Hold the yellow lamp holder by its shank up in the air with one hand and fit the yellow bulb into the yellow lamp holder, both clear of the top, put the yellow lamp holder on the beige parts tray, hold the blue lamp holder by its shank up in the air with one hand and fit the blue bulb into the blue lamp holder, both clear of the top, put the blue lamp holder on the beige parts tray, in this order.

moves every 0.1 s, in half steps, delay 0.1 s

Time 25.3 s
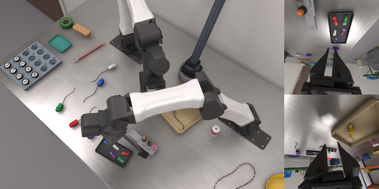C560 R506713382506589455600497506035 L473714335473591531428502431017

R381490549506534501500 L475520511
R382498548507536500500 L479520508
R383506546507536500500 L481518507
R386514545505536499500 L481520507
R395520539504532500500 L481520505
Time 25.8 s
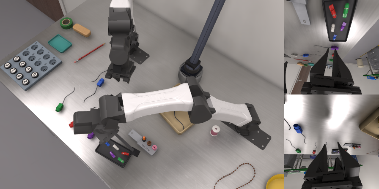C560 R479711392493591458597497477035 L467719338474591531428503431017

R406524532503528499500 L481520505499500502500
R422528525502524501500 L485518502
R433532522503522499500 L487516502
R449532518503516499500 L491518499
R464532513500512500500 L497520501
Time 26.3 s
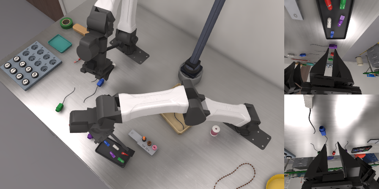C560 R457716400483592464589499455035 L464722339473591531427502431017

R480530506500506500500
R489526503 L503512502
R495520501 L500504500
R498514499500500500500 L499502497
R500508500 L499500497
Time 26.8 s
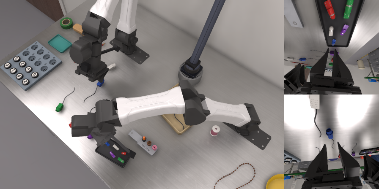C560 R452722402481592466587499450035 L463725339474591531427502431017

hold
R501502498
hold
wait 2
R500512500500498500500 L499504497499498502500
R500522500501498498500 L499510495
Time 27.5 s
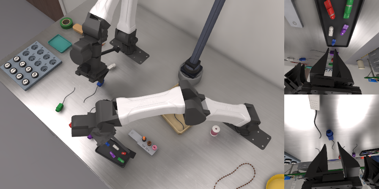C560 R452724402481592466587499450035 L463726339473591531428502431017

R501528498 L500516496498498499500
R501526498501498498500 L501520498
R501524498 L499518497
R501520498 L498518496
R499516497 L498514499
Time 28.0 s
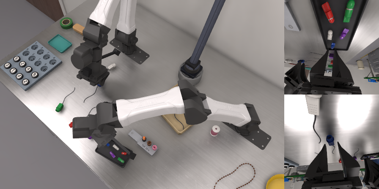C560 R452729402482593467587499451035 L463729338473591530428502431017

R499512497
hold
hold
hold
R501500498500498500473 L499504497500498500489
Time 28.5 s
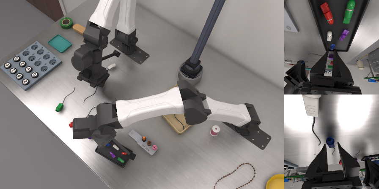C560 R452731401482593467587499451035 L463730338473591530428502431017

hold
L500504500
hold
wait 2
R500500500 L502486504502502501500
L506468509502504504500
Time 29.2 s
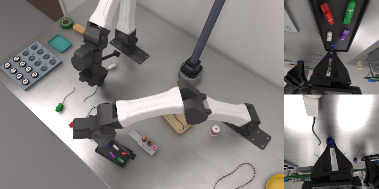C560 R452731401482593467587499452015 L463731338473591530428502430009

L508454514503506511500
L507448519504506516500
L513446529506510525500
R500498500498500499500 L523444540508512529500
R504484500498502496500 L530438546510514534500
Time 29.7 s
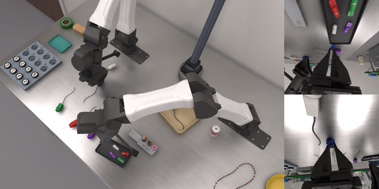C560 R452731401482593467587499452015 L465722342465588534426496433009

R509466501498504492500 L535438550510516537500
R522446495494508482500 L537434551508518540500
R534434490491512473500 L538436553508518540500
R543430486486516466500 L537436555510518541500
R546434486485518463500 L540442554511516540500
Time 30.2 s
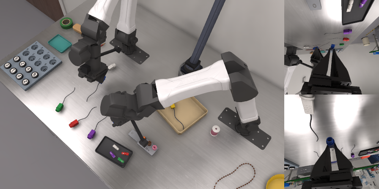C560 R455723401490593464585489448015 L472707353446572545422478442009

R546438486485518463500 L539442552509516538500
R548440487485518463500 L539440552509516538500
R546440486484516460500 L539440552511516540500
R546442486484516460500 L542442551511516540500
R546444486485516463500 L542442551511516540500
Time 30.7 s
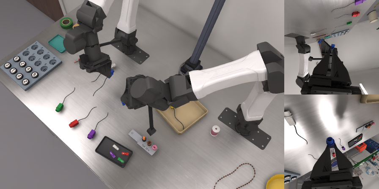C560 R466708397511588453569459440015 L481694365434548557425458449009

R548444487485518463500 L542444554509516538500
R548446487486518461500 L542444554509516538500
R548448487484518460500 L542444554509516538500
R547446484484516460500 L542442554511518540500
R548444482483516462500 L542444551511518540500
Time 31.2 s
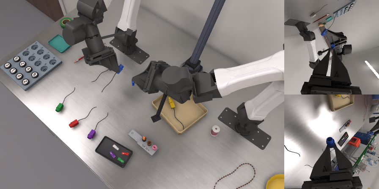C560 R476696394528575441545435439015 L491681376431522569435440454009

R546444481482516464500 L540444550508518540500
R545444483483516462500 L540444550508516540500
R543444486485516463500 L540448550509516538500
R544444489485516463500 L541452548509516536500
R541446490486514466500 L539456544508514533500
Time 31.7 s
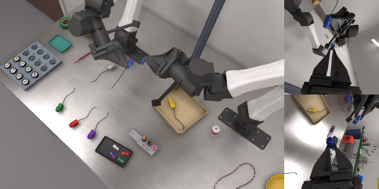C560 R487683390539557428515418444015 L499668388438494578451425456009

R538452491486512466500 L534462537507512530500
R531458491487512471500 L526468530506512525500
R529464492489512475500 L522474525505510522500
R524468491492510479500 L516482519504508516500
R521474492493510481500 L512488512502506513500
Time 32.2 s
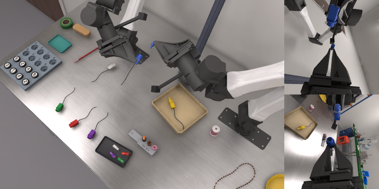C560 R495673388542539418488413452015 L506659396449477583465418455009

R519476495493508484500 L505492503502504508500
R516478496492508486500 L499498497501502505500
R515482498494506487500
R512484500496504491500
R508488502499502495500
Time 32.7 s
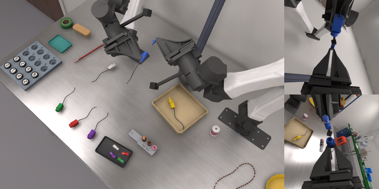C560 R499668387542529414474413458015 L507658397452472583470416455009

R505492503499502497500
R503496502
hold
hold
hold
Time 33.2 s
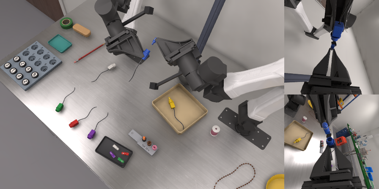C560 R501666388541527413471414459015 L507658397452472583470416455009

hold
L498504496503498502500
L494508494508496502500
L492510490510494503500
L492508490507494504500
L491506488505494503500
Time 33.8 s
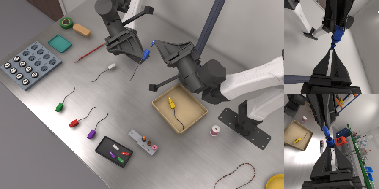C560 R501666388541527413471414459015 L506659396450469581472418451009

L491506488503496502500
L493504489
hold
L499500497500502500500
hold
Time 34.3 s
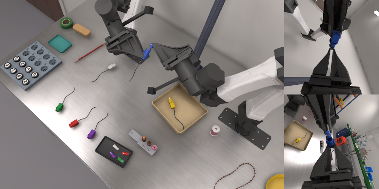C560 R501666388541527413471414459015 L504661393449467579474418449009

hold
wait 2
R501502498499494497500 L499500502
R503504499497488493500 L497500505
R506500501494482494500 L496498507
R506498501494480494500 L495498504
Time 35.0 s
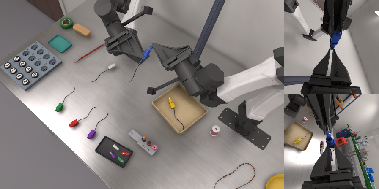C560 R501667388544527414471414458015 L504661394450467580473418449009

R504498500494482494500 L497498505
R504500500496486495500
R504500500498488496500 L498500503
hold
R503500499498494499500
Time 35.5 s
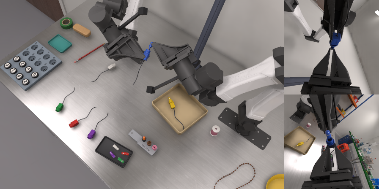C560 R502667388555522420472414457015 L504660395450467580473418449009

hold
hold
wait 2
L497502498
R501498503 L498506496502500501500
L499506495
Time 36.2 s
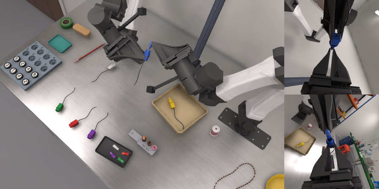C560 R502667387557522421472414456015 L504661395450467580473418449009

L500506496
R502498504498498499500 L497506493501500498500
R506496506498496499500 L494508491502498497500
R508494510497494498500 L491514488502496492500
R512492512497490498500 L486518484502494489500
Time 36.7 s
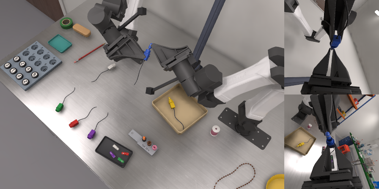C560 R502667388557521421472414457015 L503662394450466579474419448009

R513488513495488497500 L482516487501492491500
R515486514 L480516490
R517484518494486494500 L478518487503490490500
R520482521494482494500 L476524481504488486500
R520484521 L477526479
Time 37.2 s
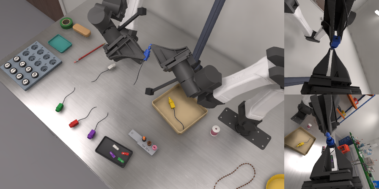C560 R502667388557521421472414457015 L503662393450466579474418449009

L476526481
L476526481505488484500
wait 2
R534472537488470493500 L463544468507480474500
R545462553485458491500 L451562454507472465500
R553452567482448487500 L439580442509464454500
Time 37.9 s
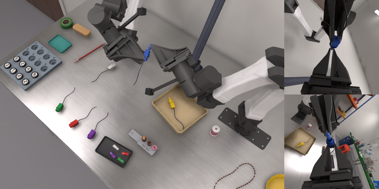C560 R502667388558521421472414457015 L502663393449466579474419448009

R560444583480438483500 L429594431512458446500
R566438599476430481500 L424610421514452438500
R571434614476420478500 L420624412515446432500
R570436613476422478500 L424620414513446436500
R567436609475424480500 L427612416513448440500
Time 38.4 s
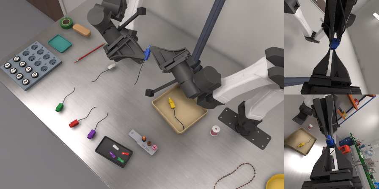C560 R503666389560519422472414457015 L501666392446469578470421447009

R558448589480436483500 L438588432511458451500
R547460568484450488500 L450562451508468463500
R535470550489464491500 L463542464507476476500
R524478533492476493500 L475530476505486484500
R513488517495488497500 L488512486501494494500
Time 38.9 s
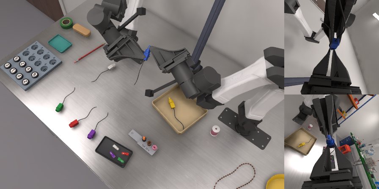C560 R502667388559521422471415456015 L501664392447467578471420447009

R501496505497498501500 L502498497498500503500
R493504496501506503500 L510494506496506507500
R484510488504512505500 L516492512495510509500
R484510488 L516492512495510509500
R486508489503510502500 L517492510
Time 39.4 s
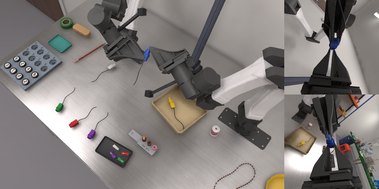C560 R501668388555523420472415456015 L502664393450467580471419448009

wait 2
R499496497498502499500 L510492503497502510500
R508488502497496498500 L505492496498498508531
R509488505497494498500 L503492495499496506500
R505490503 L502494497500498504500
hold
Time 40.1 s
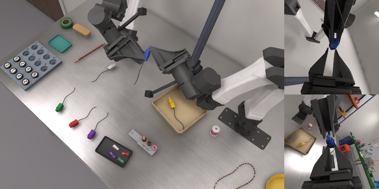C560 R502667388557522421472415456015 L502663392449466579474418448032

R500498500 L504498498
R497502505498498503500 L513508487500498496500
R494508510498494511500 L521516473500494488500
R502520508498486520500 L524518456501486482500
R514530504497480528500 L523520446503478476500
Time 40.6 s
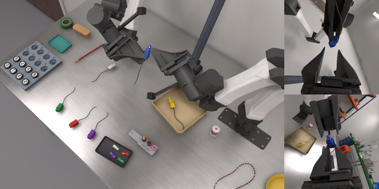C560 R502667389558523422475414456015 L504664390447467578473419448040

R522536499495476535500 L522524441503474469500
R524538498494476536500 L520528440503472464500
R527538498494476536500 L519528441503470464500
R529538499497476536500 L519526441505470465500
R528538496497474536500 L521526442503470464500
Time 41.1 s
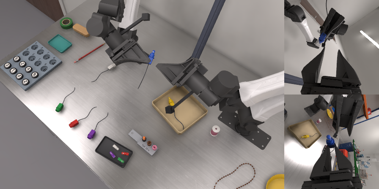C560 R506675389564536431505409458015 L509669377427480566466427441040

R528540496496474537500 L521524442503470464500
R528540496494474536500 L521526442503470464500
R530540497494476536500 L521526442505470465500
R529540494497476536500 L523526444505470465500
R530540493496476537500 L523524444505470465500
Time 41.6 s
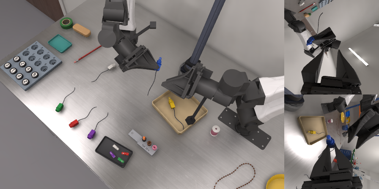C560 R513684388564552443539414466015 L514675364411502546462439431040

R530540493494476536500 L522524445503472464500
R530542493494474536500 L522526445505470465500
R527540493497474536500 L523526446506470464500
R527540493496474537500 L525526447506470464500
R527540493494476536500 L526526446506470464500
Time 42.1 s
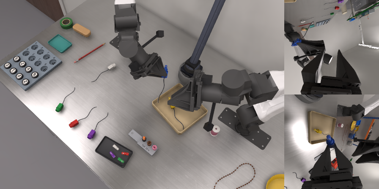C560 R520693386557567453567429480015 L519681351407526525464451421040

R527542493494476536500 L526528446506470464500
R527542493494476536500 L524526445506470464500
R530542493494474536500 L524526445505470465500
R530544493496474537500 L525526447505470465500
R531546491496474537500 L524526449505470465500
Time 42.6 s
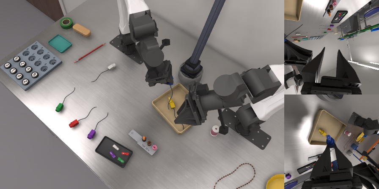C560 R527703385545580460587451498015 L525687339415552505472463411040

R530546490494476536500 L524524449505472465500
R528546489494476536500 L525526447504472463500
R529548487494476534500 L528526447504470463500
R529548487493476531500 L528526449503470464500
R525548489495480527500 L528524449505470465500
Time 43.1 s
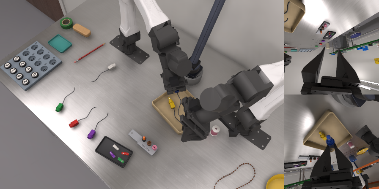C560 R534713382528589464596477518015 L530693326433574489484472405040

R520548491495482523500 L527524451505472465500
R516548493496486519500 L524522453504474467500
R512544496496490514500 L519522460503476472500
R508540498 L517518468503480476500
R503532499500498504500 L515514476501484482500
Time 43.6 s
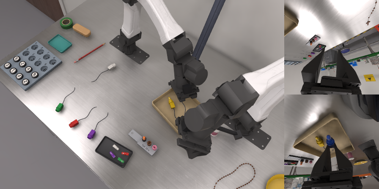C560 R538724381517592464595495531015 L536698316458588480498476403040

R501524498501498503500 L511508481501488487500
R499516497 L508506486501492491500
R499510497
R500504500499500502517 L502502497
hold
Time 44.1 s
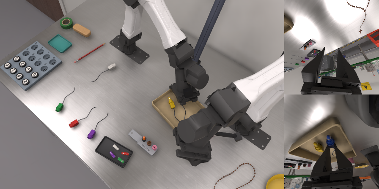C560 R539729381515592465595496532015 L538700312468592477503477403040

R498502499
hold
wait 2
R497482501
R492460502500500500500
R480432506
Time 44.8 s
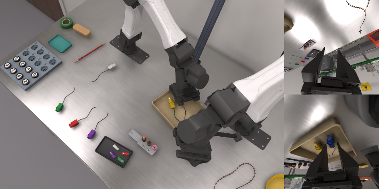C560 R539728381515592465595497532032 L538700311468592477503477403040

R469418512501500498500
R454410519
R446412523502500501528
R447426526
R456442522
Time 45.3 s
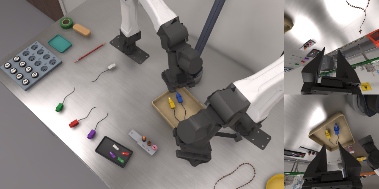C560 R530709384515592465595497531050 L538700311468592477503477403040

R467454520501498498500
R475464515
R481474512
R486482508
R492488505500500500500
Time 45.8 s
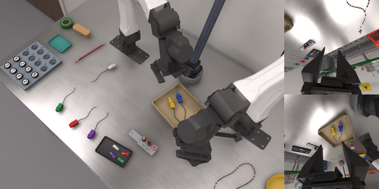C560 R523700388515593465595496532060 L538700311468592477503477403040

R496494502
hold
hold
hold
hold
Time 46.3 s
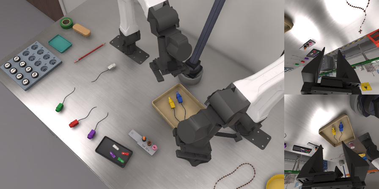C560 R522699388515593465595496531060 L538700311468592477503477403040

hold
hold
hold
hold
hold
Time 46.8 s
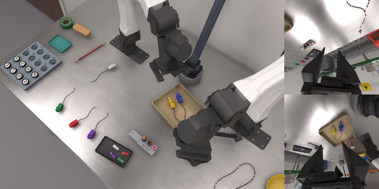C560 R522699388515593465595496531060 L538700311468592477503477403040

done
